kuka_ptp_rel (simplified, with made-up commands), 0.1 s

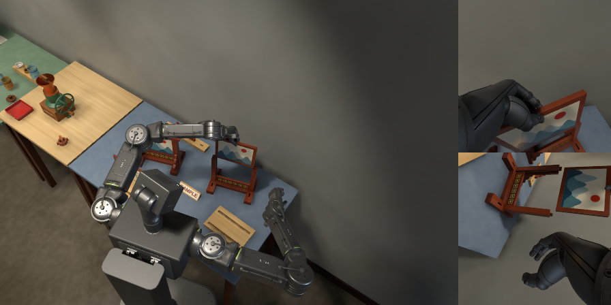R joints 94 95 -110 130 26 -37 4, 480 -390 1031, 56 -52 -65, 68 73 0, 31, tips 12 17 104, 20 61 105, 5 61 105, -8 34 56, -18 32 50. L joints 105 7 -88 79 72 -69 90, 582 -127 1194, 1 -41 -91, -100 -8 3, 3, tips 12 -28 104, 20 -43 105, 5 -44 105, -8 -36 47, -18 -35 43. Torso joints 772. Base. Camera -416 -392 2523, 57 17 -81, 33 -94 4

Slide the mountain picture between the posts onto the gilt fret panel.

R: GRIP(30.9)
L: PTP_REL {A1 -0.28, A2 -0.06, A3 -0.21, A4 -0.17, A5 -0.20, A6 0.33, A7 -0.02}
L: GRIP(0.0)
